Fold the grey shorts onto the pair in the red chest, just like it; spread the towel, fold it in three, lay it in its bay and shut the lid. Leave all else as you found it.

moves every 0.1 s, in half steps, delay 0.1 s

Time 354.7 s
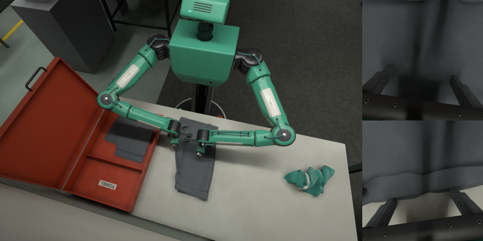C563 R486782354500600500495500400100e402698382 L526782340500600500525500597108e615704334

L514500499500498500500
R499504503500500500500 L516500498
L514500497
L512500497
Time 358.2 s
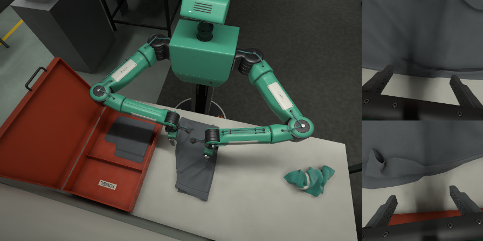C563 R485755354500600500480500402100e398684383 L533754327499600500526500597108e625686335

R497458499500510500500e500472500 L485466463
R498470501501508502500 L489476472
R500484500 L494488485
L499496496
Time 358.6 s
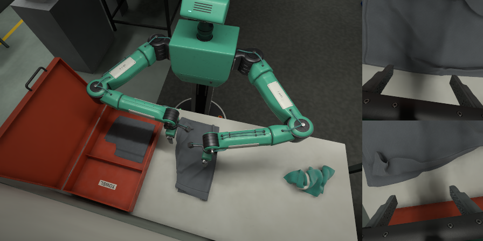C563 R485748353500600500475500403100e398679383 L530748321499600500526500597108e622684334

R501498502 L501498502
hold
R501500504499500498494
R507504508
R516508513500500500493
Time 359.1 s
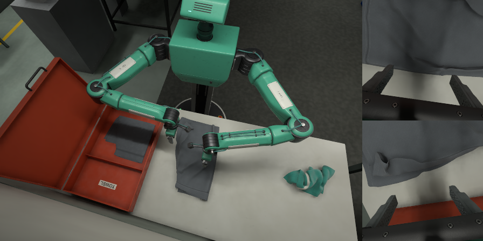C563 R485748353500600500475500403093e398679383 L530748321499600500526500597108e622684334

R528514521
R538520530500500500494
R547526538
R555530543500500500493
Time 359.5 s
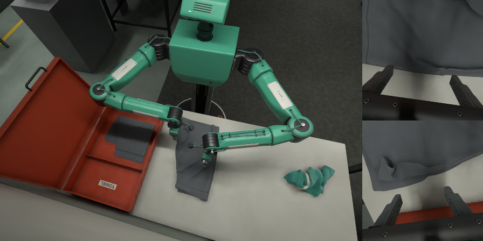C563 R490752357500600500475500403080e402682380 L530748320499600500526500597108e622684334

R559532546
R558532544500500500493
R549528539
R540522532499500498494
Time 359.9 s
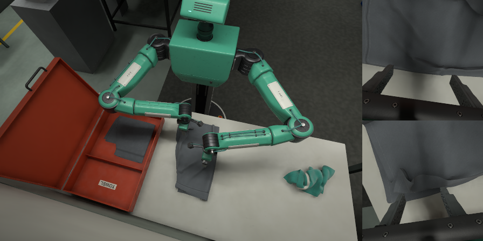C563 R503759367500600500475500403066e412688373 L531748320499600500526500597108e622684334

R529516525
R520510518
R511504511
hold
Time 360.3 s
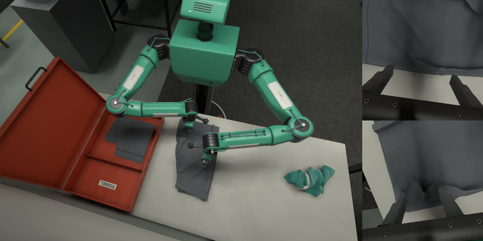C563 R510763372500600500475500403060e419693370 L531748321499600500526500597108e622684334

R499500503
hold
hold
hold
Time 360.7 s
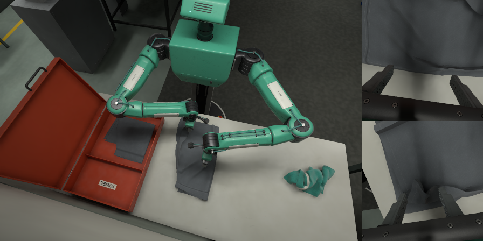C563 R510763372501600500475500403060e419693370 L530748320499600500526500597108e622684334

R491498506500500500505 L503498518499498498496
R482498509500500500511 L508498538499498498489
R474500510e479492512 L512500558
R468504512500498500505 L515506571500498500494
